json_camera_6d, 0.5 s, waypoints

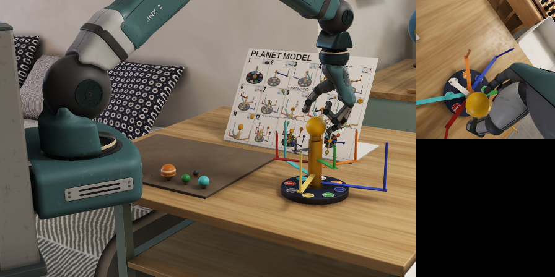R 254 -46 1421, -52 70 49, 73 66 -18, 37, tips 15 11 125, 15 83 126, 7 44 74. Base. Camera 1372, -3 -96 -29
{"arm": {"position": [0.254, -0.046, 1.421], "rotation": [0.449, -0.261, 0.855, 0.726, 0.664, -0.179], "gripper": 0.037, "thumb": [0.015, 0.011, 0.125], "index": [0.015, 0.083, 0.126], "middle": [0.007, 0.044, 0.074]}, "base": [0.000, 0.000, 0.000]}

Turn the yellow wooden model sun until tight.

{"arm": {"position": [0.253, -0.047, 1.428], "rotation": [-0.629, -0.204, 0.750, 0.637, 0.419, 0.648], "gripper": 0.038, "thumb": [0.015, 0.010, 0.124], "index": [0.015, 0.084, 0.125], "middle": [0.007, 0.044, 0.074]}, "base": [0.000, 0.000, 0.001]}
